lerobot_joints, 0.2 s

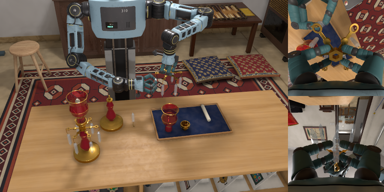R joints 29 9 -60 77 -54 34 -9, 416 200 202, 5 100 0, -100 5 0, 10, tips 19 -13 110, 19 14 110, -19 14 110, -19 -13 109. L joints 91 64 -92 117 -89 92 -158, 414 252 262, -4 3 -100, -85 52 5, 21, tips 19 18 109, 19 -19 109, -19 -18 109, -19 18 109. Torso joints 734. Base. Camera 1660 -7 1118, -78 8 -62, 10 100 1
{"right_j1.pos": 28.6, "right_j2.pos": 9.0, "right_j3.pos": -60.3, "right_j4.pos": 76.9, "right_j5.pos": -54.2, "right_j6.pos": 34.2, "right_j7.pos": -8.6, "right_grip.pos": 9, "right_thumb_x.pos": 18.6, "right_thumb_y.pos": -12.8, "right_thumb_z.pos": 109.8, "right_index_x.pos": 18.6, "right_index_y.pos": 13.8, "right_index_z.pos": 110.0, "right_middle_x.pos": -18.6, "right_middle_y.pos": 13.8, "right_middle_z.pos": 109.7, "right_ring_x.pos": -18.6, "right_ring_y.pos": -13.1, "right_ring_z.pos": 109.5, "left_j1.pos": 90.7, "left_j2.pos": 64.3, "left_j3.pos": -91.5, "left_j4.pos": 117.5, "left_j5.pos": -89.5, "left_j6.pos": 91.7, "left_j7.pos": -158.2, "left_grip.pos": 19, "left_thumb_x.pos": 18.6, "left_thumb_y.pos": 18.4, "left_thumb_z.pos": 108.7, "left_index_x.pos": 18.6, "left_index_y.pos": -18.8, "left_index_z.pos": 108.6, "left_middle_x.pos": -18.6, "left_middle_y.pos": -18.5, "left_middle_z.pos": 109.0, "left_ring_x.pos": -18.6, "left_ring_y.pos": 18.1, "left_ring_z.pos": 108.9, "t1.pos": 733.5, "forward.pos": 0.0, "left.pos": 0.0, "turn_left.pos": 0.0}

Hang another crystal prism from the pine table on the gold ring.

{"right_j1.pos": 28.6, "right_j2.pos": 9.0, "right_j3.pos": -60.3, "right_j4.pos": 76.9, "right_j5.pos": -54.2, "right_j6.pos": 34.2, "right_j7.pos": -8.7, "right_grip.pos": 0, "right_thumb_x.pos": 18.6, "right_thumb_y.pos": -11.4, "right_thumb_z.pos": 107.8, "right_index_x.pos": 18.6, "right_index_y.pos": 10.3, "right_index_z.pos": 107.5, "right_middle_x.pos": -18.6, "right_middle_y.pos": 10.8, "right_middle_z.pos": 107.2, "right_ring_x.pos": -18.6, "right_ring_y.pos": -10.6, "right_ring_z.pos": 107.5, "left_j1.pos": 90.8, "left_j2.pos": 64.3, "left_j3.pos": -91.5, "left_j4.pos": 117.6, "left_j5.pos": -89.5, "left_j6.pos": 91.8, "left_j7.pos": -158.1, "left_grip.pos": 6, "left_thumb_x.pos": 18.6, "left_thumb_y.pos": 9.3, "left_thumb_z.pos": 102.5, "left_index_x.pos": 19.6, "left_index_y.pos": -6.4, "left_index_z.pos": 101.1, "left_middle_x.pos": -17.6, "left_middle_y.pos": -6.4, "left_middle_z.pos": 100.0, "left_ring_x.pos": -17.6, "left_ring_y.pos": 6.2, "left_ring_z.pos": 100.9, "t1.pos": 733.6, "forward.pos": -0.1, "left.pos": 0.1, "turn_left.pos": 0.0}
